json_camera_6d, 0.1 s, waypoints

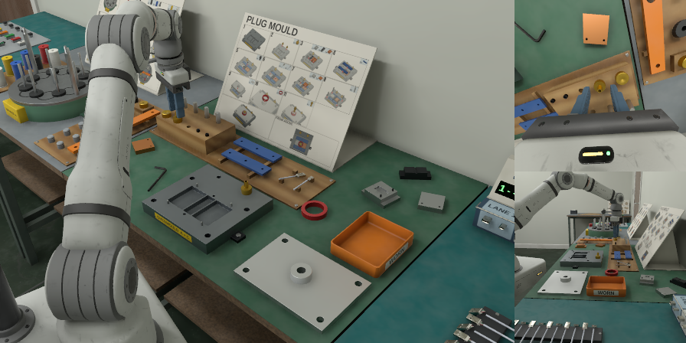R -210 -162 1404, 4 83 56, -51 -47 72, 37. Camera 729, -4 -83 -56
{"arm": {"position": [-0.210, -0.162, 1.404], "rotation": [-0.858, 0.318, -0.403, -0.511, -0.466, 0.722], "gripper": 0.037}}

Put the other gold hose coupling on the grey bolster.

{"arm": {"position": [-0.209, -0.144, 1.416], "rotation": [-0.864, 0.314, -0.394, -0.502, -0.474, 0.723], "gripper": 0.037}}
